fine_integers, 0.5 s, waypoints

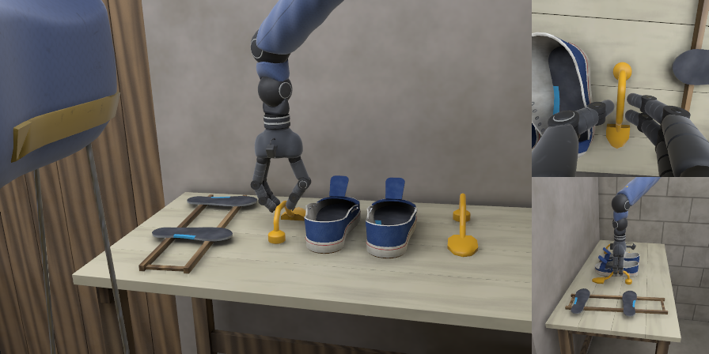R 847 -133 80, 0 -1 -100, -2 100 -1, 19, tips 0 -22 177, 15 20 178, -15 19 178. Base. Camera -357 -520 517, 90 32 -28, 31 -95 -6
84698,-13297,7995,348,-31410,138,1875,0,-2168,17664,1517,2001,17819,-1517,1914,17841,0,0,0

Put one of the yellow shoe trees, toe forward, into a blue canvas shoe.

84639,-13360,7655,353,-31441,124,0,0,-1626,17620,1517,1209,17820,-1517,1248,17857,1,-5,-1
